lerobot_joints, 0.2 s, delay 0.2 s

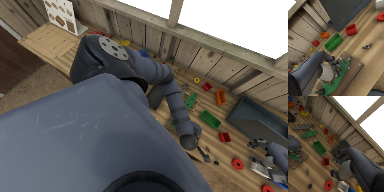R joints 44 62 -60 124 54 -57 22, 459 -187 1090, 0 0 -100, 79 61 0, 30, tips 15 24 125, 24 69 125, 6 70 125, -10 40 66, -22 39 59. L joints 46 11 -107 102 8 -94 114, 354 -26 899, 0 0 -100, -99 -17 0, 7, tips 15 -35 125, 24 -57 125, 6 -58 125, -10 -43 56, -22 -41 51. Torso joints 900. Base. Head 62 66. Camera 78 52 1588, 19 36 -91, 88 -47 0
{"right_j1.pos": 44.3, "right_j2.pos": 61.9, "right_j3.pos": -59.7, "right_j4.pos": 123.7, "right_j5.pos": 54.1, "right_j6.pos": -56.7, "right_j7.pos": 21.9, "right_grip.pos": 31, "right_thumb_x.pos": 15.2, "right_thumb_y.pos": 24.3, "right_thumb_z.pos": 124.7, "right_index_x.pos": 24.1, "right_index_y.pos": 68.8, "right_index_z.pos": 125.4, "right_middle_x.pos": 6.4, "right_middle_y.pos": 69.5, "right_middle_z.pos": 125.4, "right_ring_x.pos": -9.5, "right_ring_y.pos": 39.7, "right_ring_z.pos": 66.3, "right_little_x.pos": -21.6, "right_little_y.pos": 39.3, "right_little_z.pos": 59.1, "left_j1.pos": 46.0, "left_j2.pos": 10.9, "left_j3.pos": -107.0, "left_j4.pos": 101.5, "left_j5.pos": 7.5, "left_j6.pos": -94.0, "left_j7.pos": 114.2, "left_grip.pos": 7, "left_thumb_x.pos": 14.7, "left_thumb_y.pos": -35.5, "left_thumb_z.pos": 124.6, "left_index_x.pos": 23.6, "left_index_y.pos": -57.0, "left_index_z.pos": 124.9, "left_middle_x.pos": 6.2, "left_middle_y.pos": -58.4, "left_middle_z.pos": 125.4, "left_ring_x.pos": -10.0, "left_ring_y.pos": -43.0, "left_ring_z.pos": 56.2, "left_little_x.pos": -21.5, "left_little_y.pos": -41.3, "left_little_z.pos": 51.4, "t1.pos": 899.9, "forward.pos": 0.0, "left.pos": 0.0, "turn_left.pos": 0.0, "pan.pos": 62.0, "tilt.pos": 66.0}

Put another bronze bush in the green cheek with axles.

{"right_j1.pos": 33.7, "right_j2.pos": 68.0, "right_j3.pos": -64.6, "right_j4.pos": 118.7, "right_j5.pos": 55.4, "right_j6.pos": -38.7, "right_j7.pos": 6.7, "right_grip.pos": 31, "right_thumb_x.pos": 15.4, "right_thumb_y.pos": 24.2, "right_thumb_z.pos": 124.7, "right_index_x.pos": 24.1, "right_index_y.pos": 68.9, "right_index_z.pos": 125.3, "right_middle_x.pos": 6.3, "right_middle_y.pos": 69.6, "right_middle_z.pos": 125.3, "right_ring_x.pos": -9.5, "right_ring_y.pos": 39.7, "right_ring_z.pos": 66.4, "right_little_x.pos": -21.5, "right_little_y.pos": 39.3, "right_little_z.pos": 59.2, "left_j1.pos": 45.0, "left_j2.pos": 10.7, "left_j3.pos": -107.4, "left_j4.pos": 99.7, "left_j5.pos": 6.6, "left_j6.pos": -92.6, "left_j7.pos": 114.5, "left_grip.pos": 0, "left_thumb_x.pos": 14.7, "left_thumb_y.pos": -47.6, "left_thumb_z.pos": 120.7, "left_index_x.pos": 22.6, "left_index_y.pos": -52.4, "left_index_z.pos": 123.2, "left_middle_x.pos": 5.5, "left_middle_y.pos": -50.8, "left_middle_z.pos": 122.8, "left_ring_x.pos": -10.3, "left_ring_y.pos": -42.4, "left_ring_z.pos": 56.3, "left_little_x.pos": -20.9, "left_little_y.pos": -40.7, "left_little_z.pos": 51.7, "t1.pos": 900.0, "forward.pos": 0.0, "left.pos": 0.0, "turn_left.pos": 0.0, "pan.pos": 62.0, "tilt.pos": 66.0}
